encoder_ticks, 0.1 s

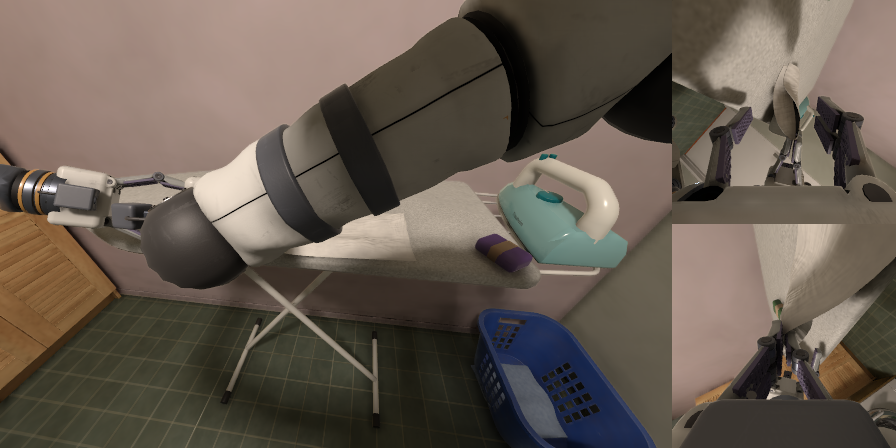R joints 150 -11 71 101 -134 -58 -143, 452 215 967, 79 48 -38, -46 5 -89, 2. L joints 141 81 63 90 -25 -60 -132, 473 306 938, 40 -82 -42, 62 -9 78, 80. Torso joints 377. Camera 154 6 1152, 82 6 -58, 7 -100 0
3757,1926,2855,3200,523,1383,416,2,3653,2970,2766,3072,1761,1365,546,80,377

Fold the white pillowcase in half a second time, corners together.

3756,1927,2855,3200,522,1383,417,0,3649,2957,2758,3109,1775,1411,597,80,377
